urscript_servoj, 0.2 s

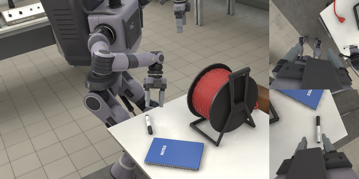R joints 107 68 -124 129 69 -98 118, 328 -396 843, 0 -49 -87, -84 -48 27, 54. L joints 119 2 -91 75 -62 97 -105, 403 -28 1072, 0 0 -100, 0 -100 0, 94. Torso joints 310. Camera 696 -1616 1681, -30 81 -51, 95 28 -12
servoj([1.8661, 1.1869, -2.1623, 2.2502, 1.2073, -1.7040, 2.0629]) # right
rq_move(109) # right
servoj([2.0736, 0.0372, -1.5819, 1.3140, -1.0834, 1.7004, -1.8349]) # left
rq_move(0) # left
set_torso([0.310])

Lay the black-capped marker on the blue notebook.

servoj([1.8595, 1.2919, -2.1562, 2.2807, 1.1711, -1.6295, 2.0803]) # right
